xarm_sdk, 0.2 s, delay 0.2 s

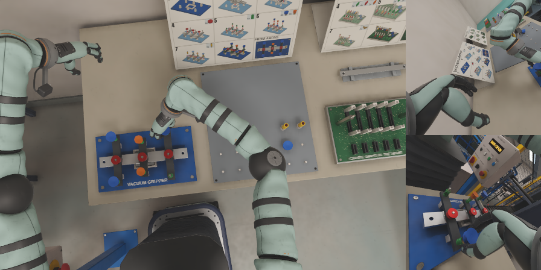R 502 -31 92, -1 0 -100, -50 87 0, 26, tips 12 19 104, 19 58 105, 4 57 105. L 663 123 296, 0 0 -100, -49 87 0, 50, tips 13 -8 105, 20 -71 106, 5 -71 106. Base. Camera 308 -125 1042, 17 -2 -99, -15 -99 0
right.set_servo_cartesian([502.3, -30.8, 91.6, 180.0, -0.4, -150.1])
right.set_gripper_position(275)
right.move_thumb(12.1, 19.2, 104.1)
right.move_index(19.0, 58.1, 105.2)
right.move_middle(4.4, 57.5, 104.7)
left.set_servo_cartesian([662.6, 123.1, 295.5, -179.9, 0.1, -150.8])
left.set_gripper_position(527)
left.move_thumb(12.6, -8.1, 104.6)
left.move_index(20.3, -70.6, 105.5)
left.move_middle(5.4, -70.7, 105.6)
base.move(0.0, 0.0, 0.0)

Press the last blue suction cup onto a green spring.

right.set_servo_cartesian([502.1, -31.0, 100.6, 180.0, -0.3, -150.1])
right.set_gripper_position(476)
right.move_thumb(12.0, 10.1, 104.1)
right.move_index(19.7, 67.8, 105.3)
right.move_middle(4.9, 67.5, 104.7)
left.set_servo_cartesian([662.3, 123.1, 295.5, -180.0, 0.2, -150.7])
left.move_thumb(12.7, -7.8, 104.6)
left.move_index(20.3, -71.2, 105.5)
left.move_middle(5.4, -71.2, 105.7)
